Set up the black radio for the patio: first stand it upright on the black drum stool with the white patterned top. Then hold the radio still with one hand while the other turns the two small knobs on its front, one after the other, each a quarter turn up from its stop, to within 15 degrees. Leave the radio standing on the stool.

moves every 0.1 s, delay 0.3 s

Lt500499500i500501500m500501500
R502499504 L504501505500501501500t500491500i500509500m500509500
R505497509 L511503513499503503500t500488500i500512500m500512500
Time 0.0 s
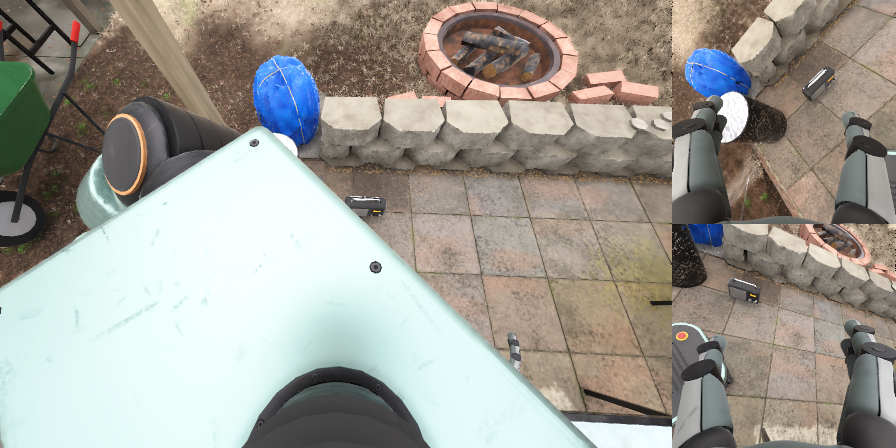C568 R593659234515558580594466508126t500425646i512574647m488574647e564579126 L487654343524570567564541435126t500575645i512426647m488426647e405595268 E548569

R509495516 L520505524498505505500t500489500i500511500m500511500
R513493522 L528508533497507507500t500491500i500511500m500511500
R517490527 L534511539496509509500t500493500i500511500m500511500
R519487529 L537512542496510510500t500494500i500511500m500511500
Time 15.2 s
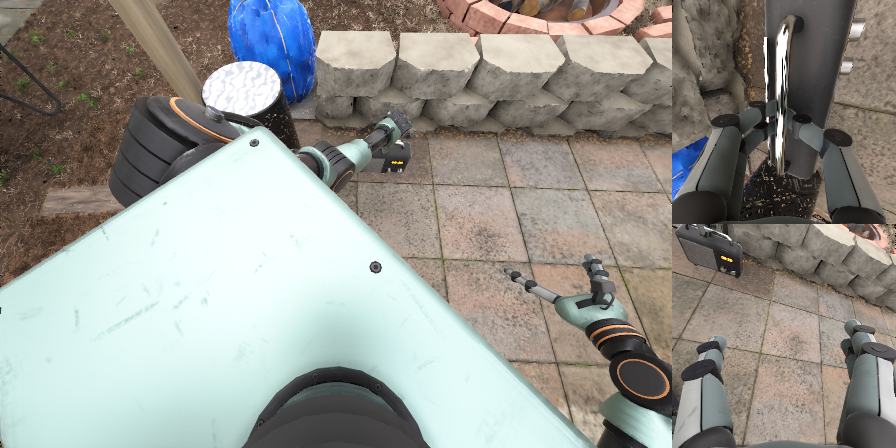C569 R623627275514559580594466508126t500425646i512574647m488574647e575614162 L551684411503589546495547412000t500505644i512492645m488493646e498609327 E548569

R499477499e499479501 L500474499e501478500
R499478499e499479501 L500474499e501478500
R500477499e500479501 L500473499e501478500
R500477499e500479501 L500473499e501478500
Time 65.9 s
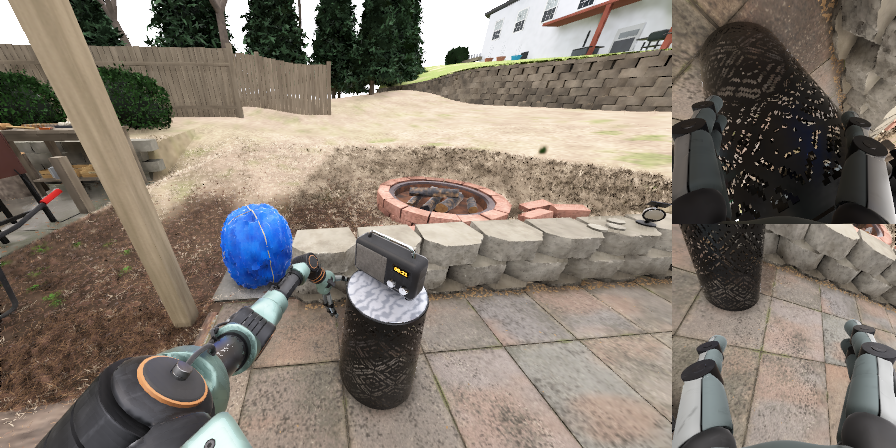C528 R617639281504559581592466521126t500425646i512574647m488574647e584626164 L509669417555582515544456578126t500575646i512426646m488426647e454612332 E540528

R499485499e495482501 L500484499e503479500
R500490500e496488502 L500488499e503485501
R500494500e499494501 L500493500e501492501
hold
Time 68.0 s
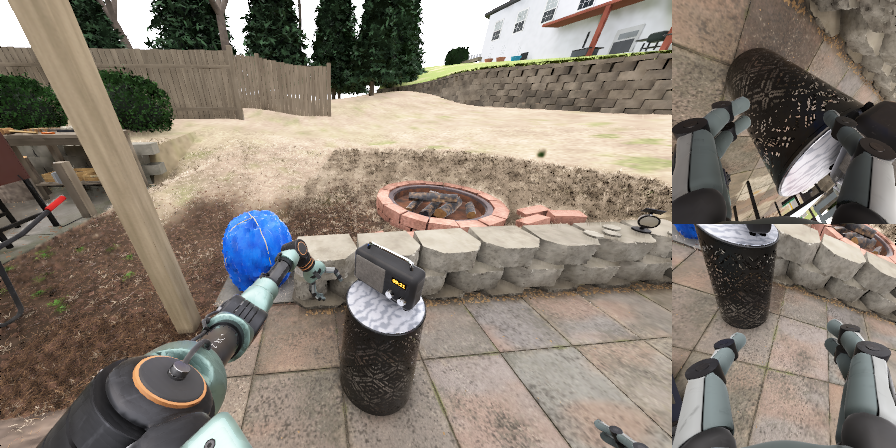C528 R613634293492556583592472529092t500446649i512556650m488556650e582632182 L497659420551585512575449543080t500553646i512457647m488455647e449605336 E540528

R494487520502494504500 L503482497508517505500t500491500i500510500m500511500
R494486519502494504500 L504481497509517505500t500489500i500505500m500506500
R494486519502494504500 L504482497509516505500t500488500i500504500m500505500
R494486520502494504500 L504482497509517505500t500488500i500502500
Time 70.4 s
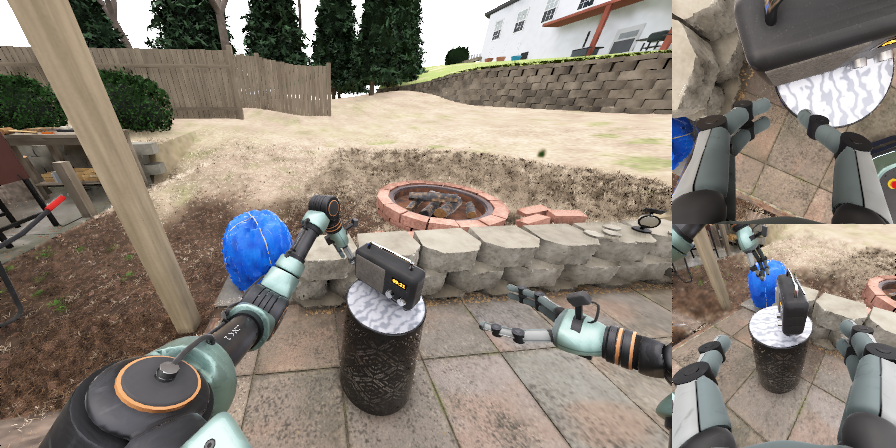C528 R595598340445533576579491561121t500430645i512568647m488568647e583616241 L514618414533592521541507409030t500524646i512477647m488477647e462601339 E540528

R491482514501498502500 L516482493509516504500
R490482514501498502500 L517482493509516505500
R490481513501498502500 L517483492509516505500
R490481513501498503500 L517483492509517504500
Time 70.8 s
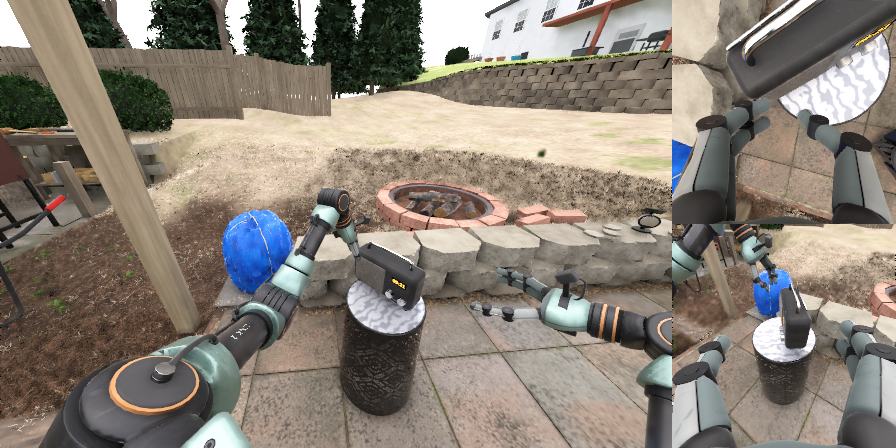C528 R591591347441530575577494563121t500430645i512568647m488568647e583611248 L521611412532591526517521404030t500524646i512477647m488477647e468600339 E540528

R490481513501498503500 L516484492509517504500
R491482513500498503500 L515485492509517504500
R491482513501498502500 L515485491509517504500
R491483512501498502500 L514485491509516504500
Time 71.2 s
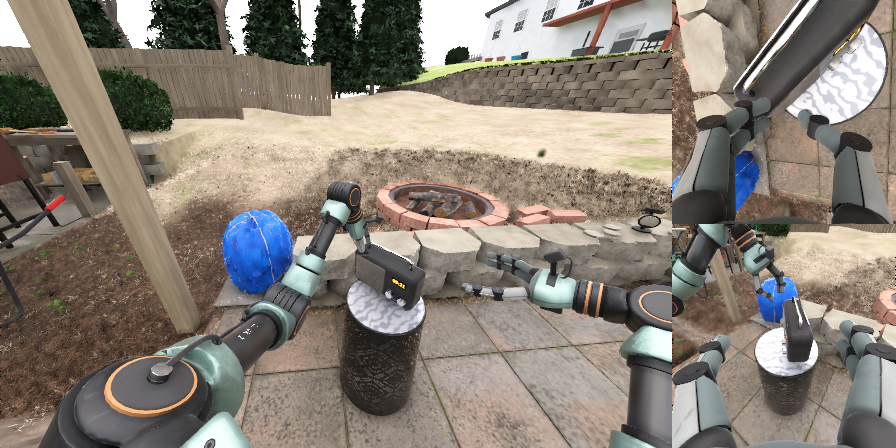C528 R586583353437527573575496566121t500430645i512568647m488568647e582604253 L528604410533590530492534406030t500524646i512477647m488477647e475599339 E540528

R491484511501498502500 L513485491509516505500
R493486510501498502500 L512486492509516505500
R494487509501499502500 L511487493509517505500
R495489507501499502500 L509489493508515504500
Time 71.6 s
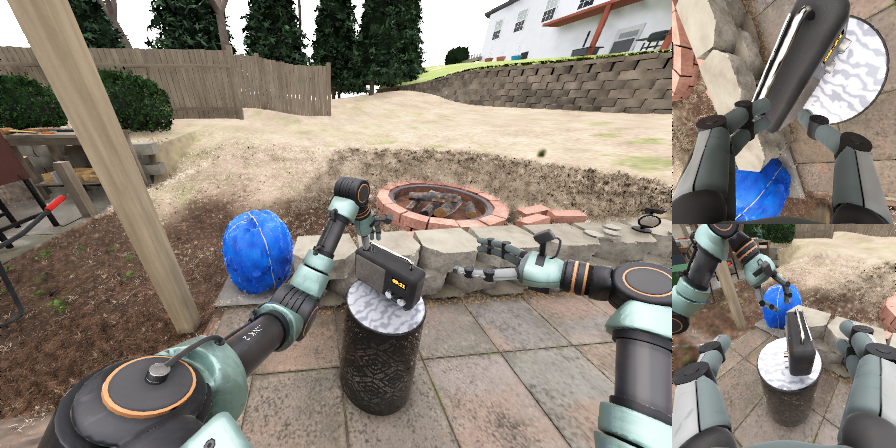C528 R582576359434524571573498568121t500430645i512568647m488568647e582598258 L534598407535587533468545416030t500524646i512477647m488477647e480599338 E540528

R495491505 L508490494507514504500
R497493504501499501500 L506492495505511503500
R498495503 L504493497504507502500
R499497501
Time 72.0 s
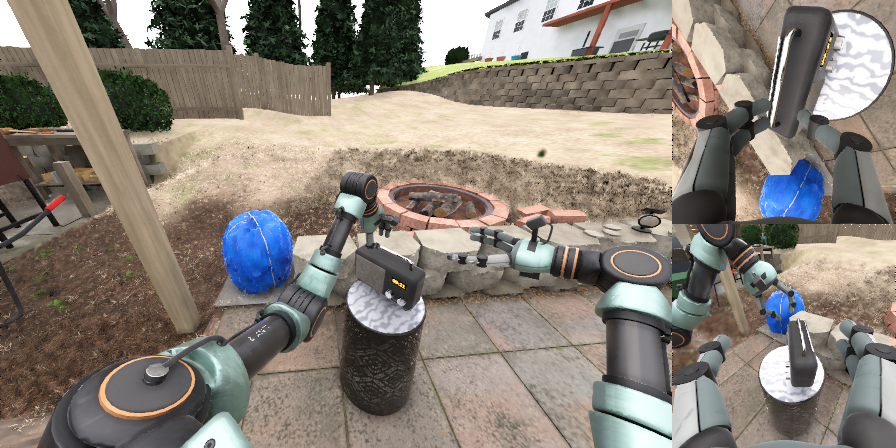C528 R580571363432522570571500570121t500430645i512568647m488568647e582592261 L539593404537586536447551432030t500524646i512477647m488477647e484598337 E540528

L500498499501501500500
hold
hold
hold
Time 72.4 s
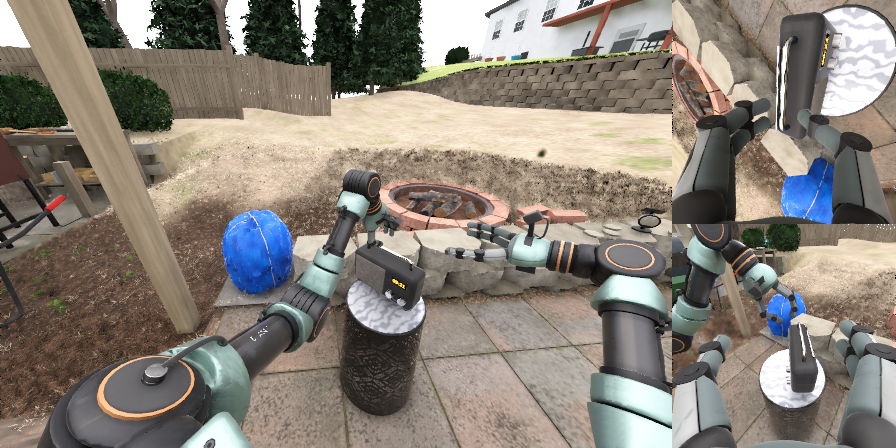C528 R579569365431521569571500571121t500430645i512568647m488568647e582590262 L541591403539585536438553442030t500524646i512477647m488477647e485598337 E540528

hold
R499498498 L500498498
R499498497
L500498498
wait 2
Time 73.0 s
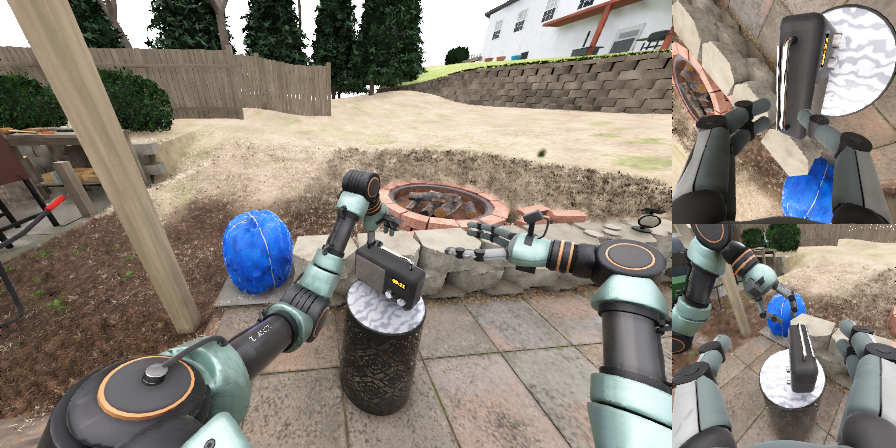C528 R579569365431521569571500571121t500430645i512568647m488568647e582590262 L541591403539585536438553442030t500524646i512477647m488477647e485598337 E540528

L504507502
L508518506
L513529511
L516534513500499500500
R500498499 L515534513
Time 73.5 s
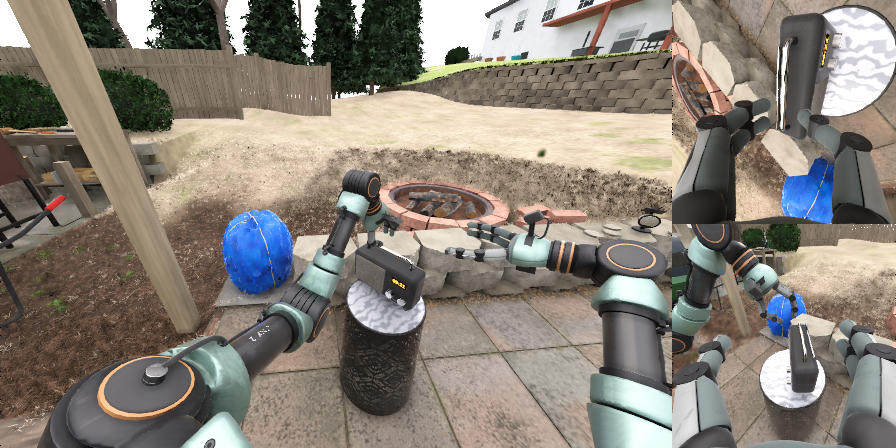C528 R578569364431521569571500571121t500430645i512568647m488568647e582591262 L541592403539585537438553442030t500524646i512477647m488477647e485598336 E540528

L513529511
L510521508
L507513505
L503505502
